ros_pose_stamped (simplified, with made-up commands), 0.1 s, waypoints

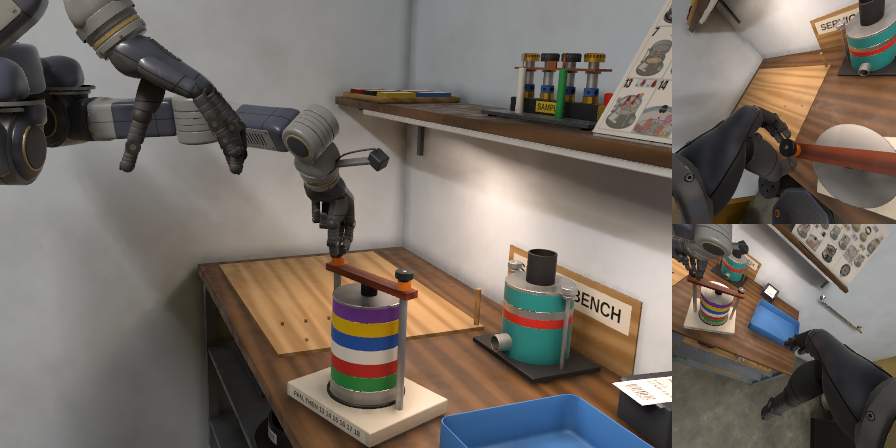R 339 -431 474, 0 0 -100, 100 0 0, 96, tips 15 -12 123, 21 106 124, 4 106 125, -13 107 122, -28 104 102. L 582 -83 272, -1 0 -100, -44 -90 0, 30, tips 15 -24 124, 24 -69 125, 6 -69 126, -10 -40 66, -21 -39 59. Base. Camera 379 -1206 589, 17 96 -24, 99 -17 2
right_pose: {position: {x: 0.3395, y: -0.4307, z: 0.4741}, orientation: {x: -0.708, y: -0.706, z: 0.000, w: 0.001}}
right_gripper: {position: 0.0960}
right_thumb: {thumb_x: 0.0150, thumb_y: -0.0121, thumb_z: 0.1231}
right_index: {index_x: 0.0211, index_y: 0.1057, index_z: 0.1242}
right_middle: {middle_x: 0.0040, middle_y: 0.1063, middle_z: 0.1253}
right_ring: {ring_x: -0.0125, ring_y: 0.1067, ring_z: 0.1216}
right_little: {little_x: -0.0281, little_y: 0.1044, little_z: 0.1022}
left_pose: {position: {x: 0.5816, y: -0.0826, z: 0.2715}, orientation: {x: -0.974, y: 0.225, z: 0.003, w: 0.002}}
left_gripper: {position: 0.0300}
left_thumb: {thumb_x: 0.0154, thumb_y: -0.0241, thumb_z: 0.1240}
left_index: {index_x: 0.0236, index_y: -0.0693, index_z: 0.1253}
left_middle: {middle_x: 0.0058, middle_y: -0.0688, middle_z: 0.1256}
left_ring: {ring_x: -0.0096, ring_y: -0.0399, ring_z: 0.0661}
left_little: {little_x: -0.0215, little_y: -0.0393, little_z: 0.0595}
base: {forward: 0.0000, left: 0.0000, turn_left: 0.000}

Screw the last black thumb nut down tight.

right_pose: {position: {x: 0.3393, y: -0.4316, z: 0.4738}, orientation: {x: -0.707, y: -0.707, z: 0.001, w: 0.000}}
right_thumb: {thumb_x: 0.0149, thumb_y: -0.0120, thumb_z: 0.1231}
left_pose: {position: {x: 0.5820, y: -0.0821, z: 0.2717}, orientation: {x: -0.965, y: 0.263, z: 0.004, w: 0.002}}
left_gripper: {position: 0.0084}
left_thumb: {thumb_x: 0.0149, thumb_y: -0.0294, thumb_z: 0.1241}
left_index: {index_x: 0.0236, index_y: -0.0604, index_z: 0.1253}
left_middle: {middle_x: 0.0058, middle_y: -0.0630, middle_z: 0.1256}
left_ring: {ring_x: -0.0096, ring_y: -0.0398, ring_z: 0.0661}
left_little: {little_x: -0.0213, little_y: -0.0393, little_z: 0.0595}
base: {forward: -0.0001, left: -0.0002, turn_left: 0.000}
